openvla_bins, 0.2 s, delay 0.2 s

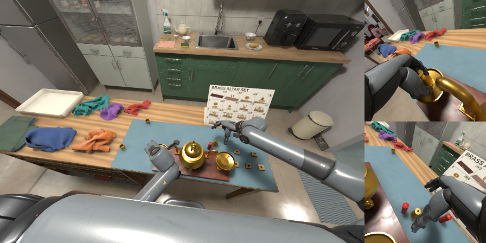R 223 78 723, -24 67 70, -39 -73 56, 96, tips 17 -13 122, 29 106 123, 6 107 124, -13 40 69. L -128 163 674, 12 46 88, 79 50 -36, 30, tips 17 -23 124, 25 -68 125, 6 -69 125, -14 -43 56. Base. Camera 772, 0 -60 -80

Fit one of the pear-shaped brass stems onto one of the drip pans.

128 139 143 130 114 110 191 128 133 128 127 121 128 128 123 128 128 128 128 128 128 128 128 128 128 85 128 132 129 128 126 129 128 126 129 128 128 128 128 128 128
